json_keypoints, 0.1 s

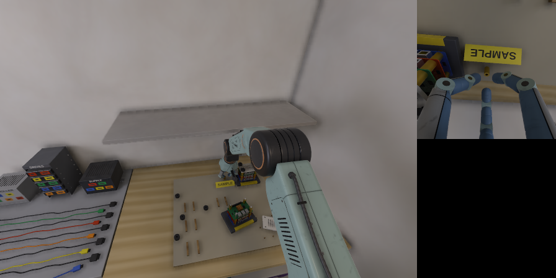R 670 -5 65, 29 0 -96, 41 91 12, 24, tips 0 -20 146, 17 10 146, -17 10 146. Base. Camera 57 195 734, 81 -14 -57, -17 -99 0
{"arm": {"points": [635.3, -5.1, 179.7, 661.3, -24.9, 62.2, 679.0, 14.6, 67.5], "thumb": [0.0, -19.7, 146.1], "index": [17.3, 9.9, 146.0], "middle": [-17.2, 9.8, 146.4]}, "base": [0.0, 0.0, 0.000]}

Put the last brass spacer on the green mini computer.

{"arm": {"points": [642.8, -4.1, 168.0, 667.1, -23.6, 50.1, 685.4, 15.3, 55.5], "thumb": [0.0, -19.3, 146.2], "index": [16.5, 9.5, 146.2], "middle": [-17.2, 9.9, 146.4]}, "base": [-0.1, 0.1, 0.000]}
